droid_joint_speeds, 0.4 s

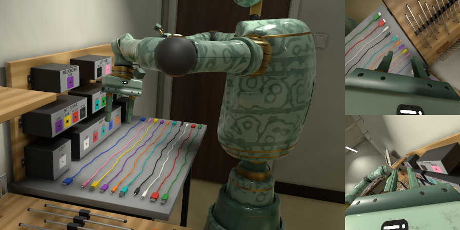R joints 95 58 -92 125 -56 -9 -7, 487 -48 412, 45 89 7, 81 -38 -44, 27. L joints 104 64 -99 116 126 -126 46, 424 362 221, -2 30 -95, 78 61 17, 51. Torso joints 326. Base. Camera 69 1256 531, 20 -94 -29, -97 -23 7

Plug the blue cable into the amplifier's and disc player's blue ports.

[0.65, -0.21, -0.81, 0.15, 1.61, -0.82, -0.06, 0.75, -0.22, -0.10, 0.00, -0.07, -0.28, 0.05, -0.34, 0.54, 0.000, 0.000, 0.000, 0.000]
